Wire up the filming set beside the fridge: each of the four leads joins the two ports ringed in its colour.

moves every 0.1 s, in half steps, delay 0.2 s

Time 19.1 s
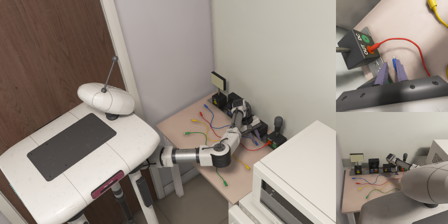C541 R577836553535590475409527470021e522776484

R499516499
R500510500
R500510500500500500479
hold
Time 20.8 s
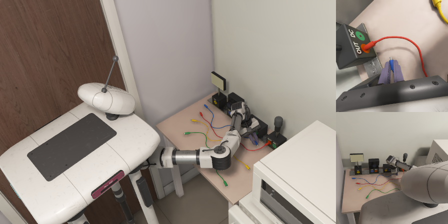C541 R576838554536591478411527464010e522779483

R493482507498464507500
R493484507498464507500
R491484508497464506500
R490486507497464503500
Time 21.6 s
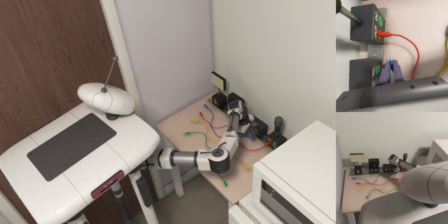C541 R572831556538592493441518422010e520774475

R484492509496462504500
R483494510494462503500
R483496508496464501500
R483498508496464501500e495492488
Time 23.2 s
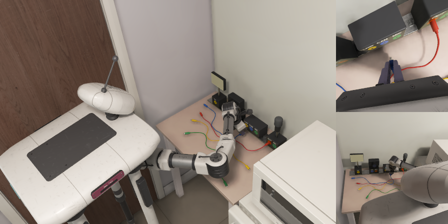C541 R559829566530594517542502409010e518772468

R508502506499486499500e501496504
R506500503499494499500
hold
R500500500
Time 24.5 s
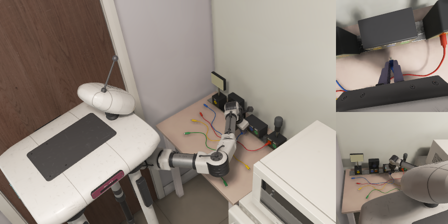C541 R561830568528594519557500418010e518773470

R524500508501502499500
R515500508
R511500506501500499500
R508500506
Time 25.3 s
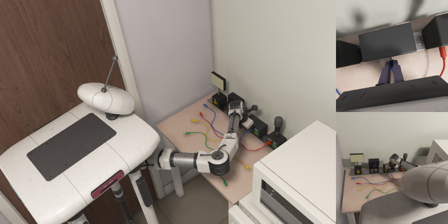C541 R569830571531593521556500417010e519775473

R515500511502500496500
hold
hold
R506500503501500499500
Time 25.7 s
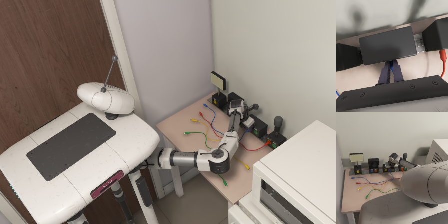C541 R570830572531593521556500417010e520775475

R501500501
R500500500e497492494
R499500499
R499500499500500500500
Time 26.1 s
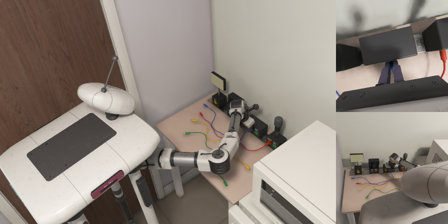C541 R570830572531593521556500417010e520775475

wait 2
R500500500500500500511
hold
R501500501
hold
R499490499
R493480495
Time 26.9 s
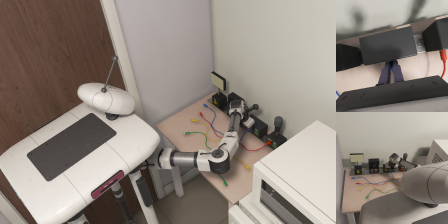C541 R570830572531593521556500417010e520774474

R478476488500494500500
R461480484499488499500
R445482502499478496500
R436484528500468494500e496490493
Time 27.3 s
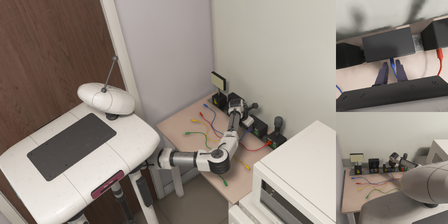C541 R568826571531593522558500418021e519773472

R439492552500464494500e504492513
R446498565502462493503e510500532
R451502574502462493500e512506537
R455502576502462493500e512506540
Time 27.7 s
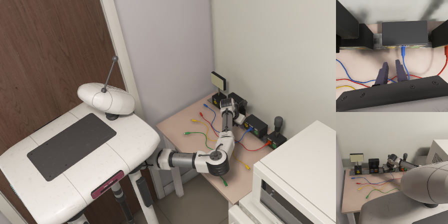C541 R556823575530591527573497432021e518771470

R457502577502462493500
R457504574503462492500
R455502576505464493500
R454502574505464493500e509512549
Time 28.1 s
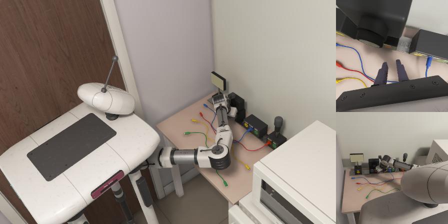C541 R546824591526589536589493455024e521772479

R455502576505462493500e507508553
R454502574506462495500e506512551
R454502574506462495500e505516550
R454502574506462495500e503518554
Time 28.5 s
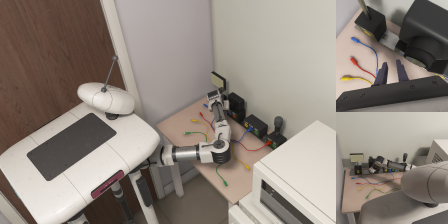C541 R536824607520587545597488480024e523775490

R454504574506462495500e500518554
R454506574507464496500e499518552
R453512573507464496500e497524557
R454518569507464496500e496526555
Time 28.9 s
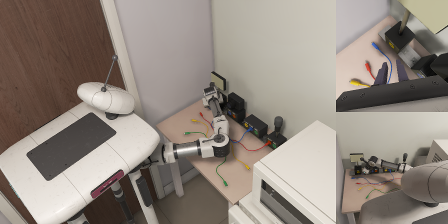C541 R526825623509584553598484508024e524778501

R460536558506466497500e494540546
R470540544507470499500e494538535
R480530526504478499500e495530521
R491520511503488500500e497522508
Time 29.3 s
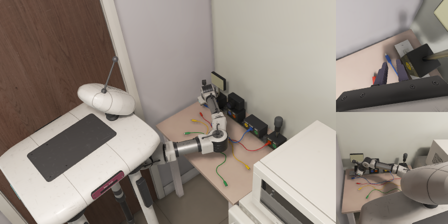C541 R517829637497582558593481532024e523785513

R497508506503496500500e499508501
hold
hold
hold
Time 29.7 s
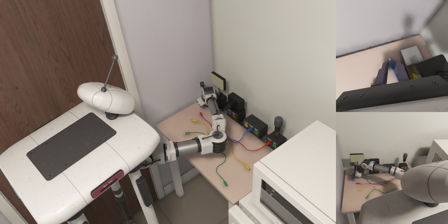C541 R514834641491580559589479541024e522789515

R501510501500502500500
R501518501500504500500
R501522501
R501518501
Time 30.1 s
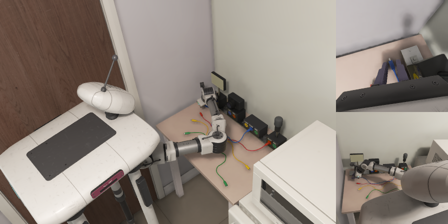C541 R514835641492580559589479540024e522789515

R501514501
R500508500
hold
hold
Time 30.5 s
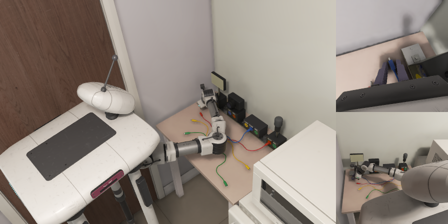C541 R514838641492580560590479539024e522791516

R500508500499502499476
hold
hold
hold
hold
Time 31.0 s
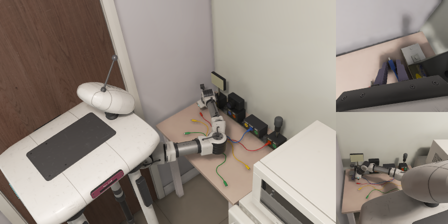C541 R514838641493580560590479539024e522791516

hold
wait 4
R503494494499506501500
R506480489497514503500
R511466482498526504500e506466483
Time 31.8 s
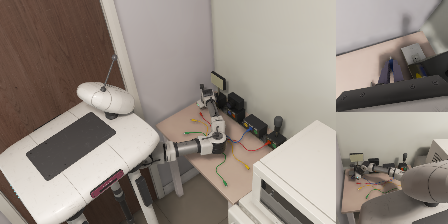C541 R514838641493580560590479539010e522791516

R511464474498534504500
R513472467498538504500
R515476462500538506500
R516486458500538506500
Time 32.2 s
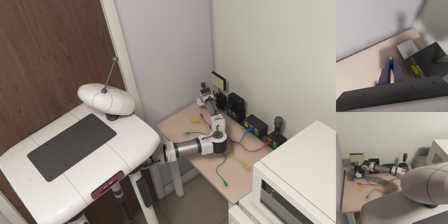C541 R516833637501581559596482523010e523786512

R518490457500540506500
R516494455501540504500
R513496455501538504500e501488475
R515498454500538506500e501490472
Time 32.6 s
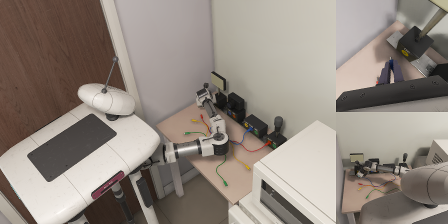C541 R519829629514581557599486495010e523782506

R516500455501538507500e501496475
R515502454503540506500e500498479
R515500454501540504500
R515500454501538504500
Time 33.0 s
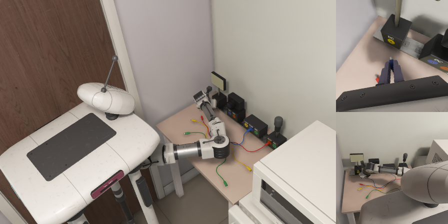C541 R522829619526582552594491468010e524781500

R516498455504538504500
R518500454504538504500
R520502457503538503500e499502484
R529504466503540503500e500498492
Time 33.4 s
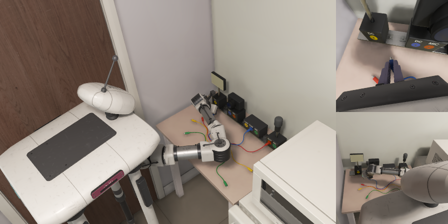C541 R526829609537582544581495442010e524781495

R532504476503538503500
R526504490503526503500
R517504501501514501500
R510502505
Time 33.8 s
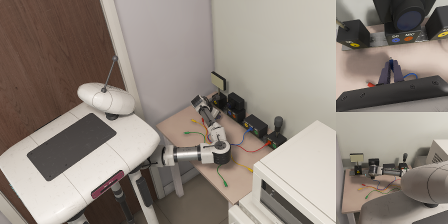C541 R531829602546582535562499421010e523782493

R503500503500502500500
R500500500
hold
hold
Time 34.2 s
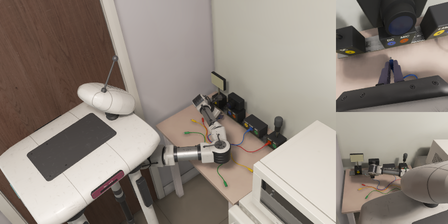C541 R534830602547582532556500417010e524783494

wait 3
R521500505
R539498510501500499500
R542498513e501494507
R533500513
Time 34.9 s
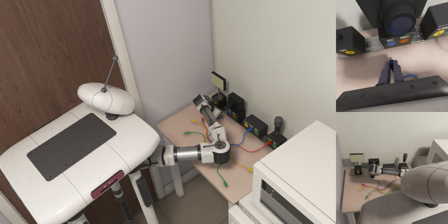C541 R535830603547582532556500417010e524783494

R522500510
R512500508
R508498506
R505500506
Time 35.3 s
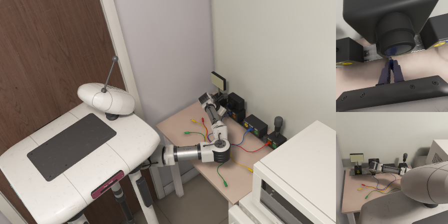C541 R543830605548582533556500417010e524782496

R510500508
R512500508
R515500511501500499500
R515500511502500496500
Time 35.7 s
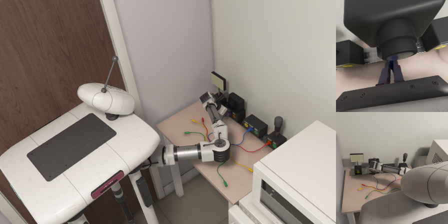C541 R544830606548582532556500417010e524783497

hold
hold
R507500505503498497500
R501500501501498499500
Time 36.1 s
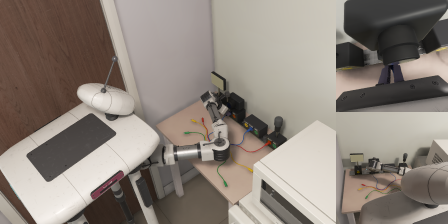C541 R545829607548582532556499417010e524783498

R499502499
R499500499501500499500
R499500499
hold
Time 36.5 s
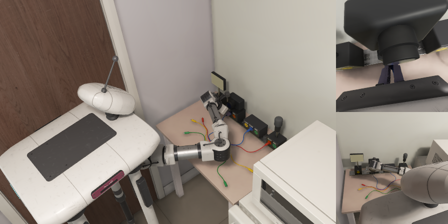C541 R545830607548582532556500417010e524783498

hold
R500500500499500501511
hold
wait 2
R499490499
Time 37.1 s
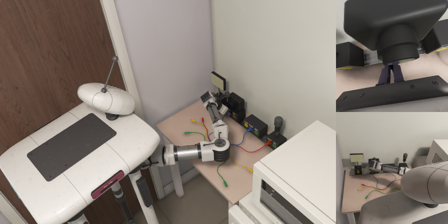C541 R545830607548582532556500417010e524783498

R494480497500498500500
R486474497500490500500
R476476497501482501500
R462482500501472501500e499488472
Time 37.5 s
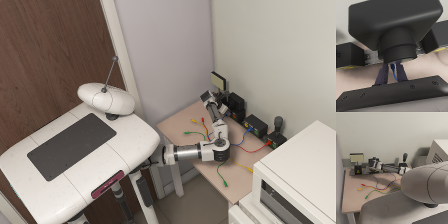C541 R545828607547582532557500418021e524782497

R449490503500464500511
R445496504500462500500
R445502504500462503500
R446504506500462503500
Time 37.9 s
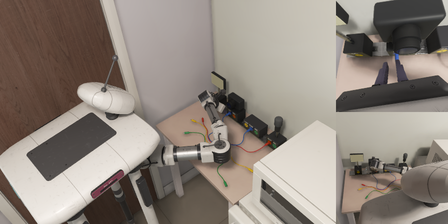C541 R537823606541582541571500430021e523780492

R443506506500462500500e499504484
R443510506500462500500
R446512503500462500500
R447516505500462503500
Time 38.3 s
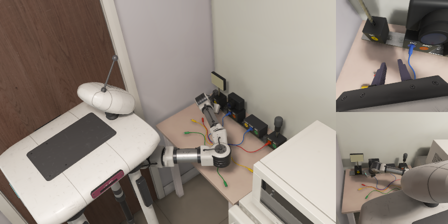C541 R525824608527582551588500453032e523782488

R449524503500462503500
R455532503500462500500e499520490
R463536501500462500500e497522494
R475530499499472501500e499516496
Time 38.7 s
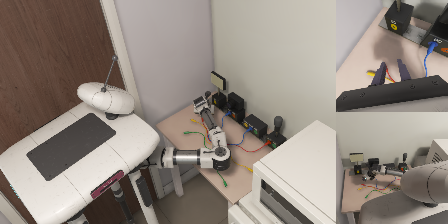C541 R514828608512582556598500479032e523786486

R484518501500484500500
R493510501500492500500
hold
hold
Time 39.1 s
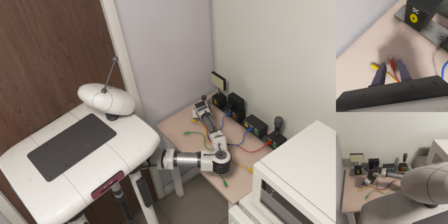C541 R508834608501582557600500499032e522789485

R497514500500496500500
R496528501500492500500
R499528501
R500520500500498500468
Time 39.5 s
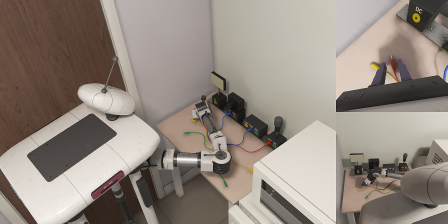C541 R507835609499582557600500502032e522790485

R500512500
R500506500
hold
hold
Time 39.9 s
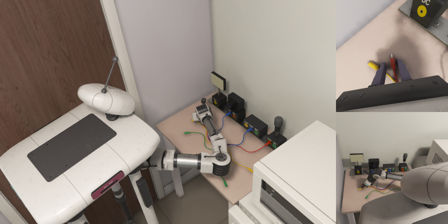C541 R507839609497582558600500505032e522793485

hold
hold
R507492499499506499500
R513476496500514500500
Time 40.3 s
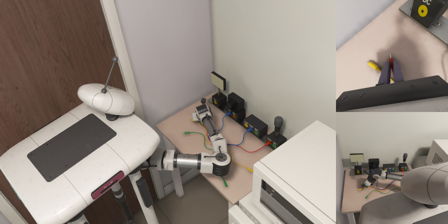C541 R507839609497582558600500505010e522793485

R516460494500524500500e502472496
R519456488500532500500e502466493
R525458486500536500500
R531464480500536500500
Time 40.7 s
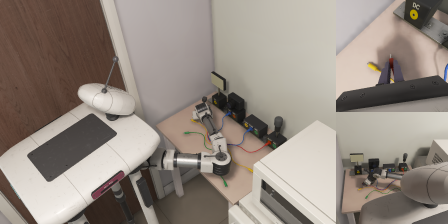C541 R509835608503582557600500495010e522790485

R536468478500536497500
R541478474499536499500
R544486471500536500500
R544494468500536500500e498484483
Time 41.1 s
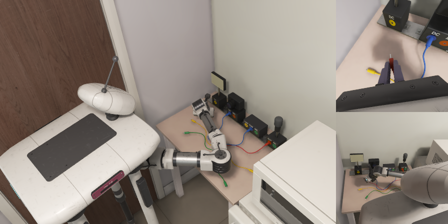C541 R515827604518582555595500469010e522785483

R544498468500536500500
R544502471499536499500
R547508474499536499500
R548512478499536499500
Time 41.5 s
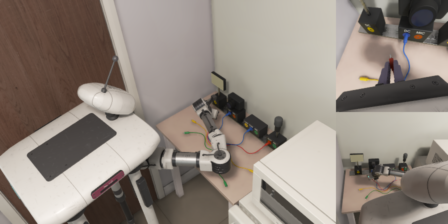C541 R524825597531582548584500445010e522782480

R546518488501536499500
R541522498501534499500e504504526
R528520504499524499500
R515512505499514499500
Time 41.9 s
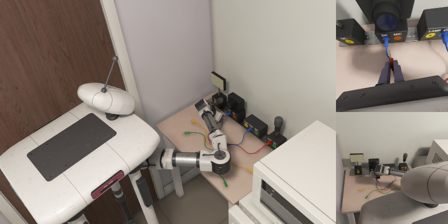C541 R534828593543582538566500425010e522783481

R506506503
hold
R500500500
hold
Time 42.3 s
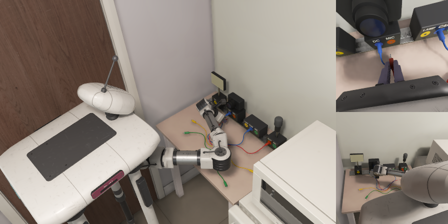C541 R538831594548582532556500417010e523784485

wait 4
R517500504
R534498507
R538498509
R531500510
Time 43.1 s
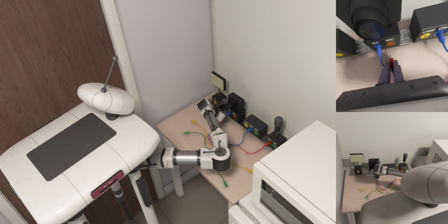C541 R541831595548582532557500418010e523784485

R519500509
R511500506
R507500505
R508500506
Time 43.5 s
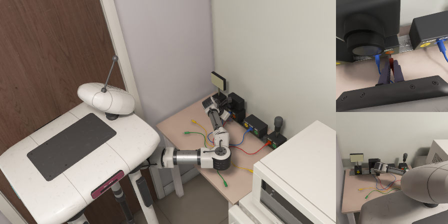C541 R546830596547582532557500418010e523784487

R510500508
R510500508
R512500508501500499500e501492507
R514500509
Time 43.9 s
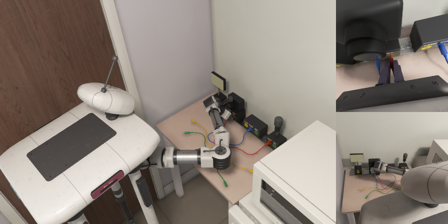C541 R548830598547582532557500418010e523784488

R514500509501500499500
R514500509503500497500
R511500506
hold
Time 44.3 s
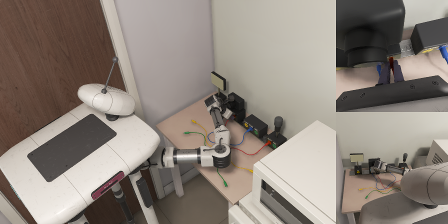C541 R550830599548582533557500418010e523784489

hold
R506500503501500499500
R501500501500500500500
R500500500
R499502499
hold
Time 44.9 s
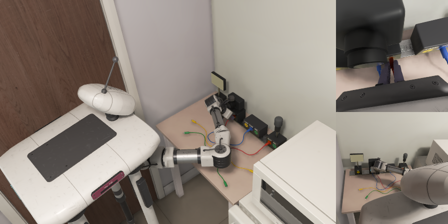C541 R550830599547582533557500418010e523784489

hold
R500500500499500501511
R501500501
hold
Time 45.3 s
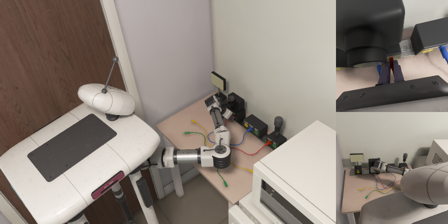C541 R550830599548582533557500418010e523784489

hold
R499490499
R494480497500498500500
R489474497500492500500
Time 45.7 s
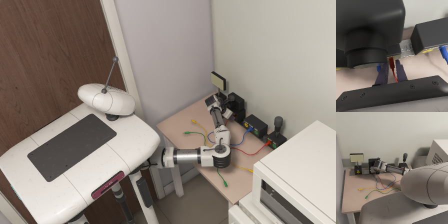C541 R550830599547582532557500418021e523784489

R482478501499482501500
R471484504500472503500
R463490507500466503500e499494482
R458494511497464503500
